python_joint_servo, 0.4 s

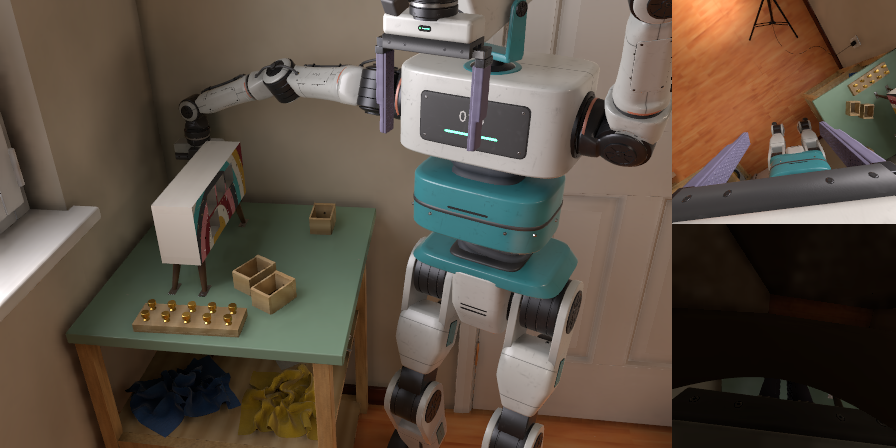R joints 111 105 -145 30 118 -69 78, 32 -821 802, 0 1 -100, -41 91 1, 10. L joints 152 9 -115 75 -29 99 -123, 372 28 1275, 0 0 -100, 0 -100 0, 128. Torso joints 378. Base. Camera 1173 422 1630, -71 -50 -49, -56 83 -4
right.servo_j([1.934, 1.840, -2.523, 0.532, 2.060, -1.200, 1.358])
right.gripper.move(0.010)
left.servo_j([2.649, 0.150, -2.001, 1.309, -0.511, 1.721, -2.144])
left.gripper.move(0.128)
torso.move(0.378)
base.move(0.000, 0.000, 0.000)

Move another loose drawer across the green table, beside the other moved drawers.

right.servo_j([1.866, 1.846, -2.450, 0.558, 2.053, -1.205, 1.369])
right.gripper.move(0.000)
left.servo_j([2.650, 0.151, -2.001, 1.309, -0.511, 1.721, -2.145])
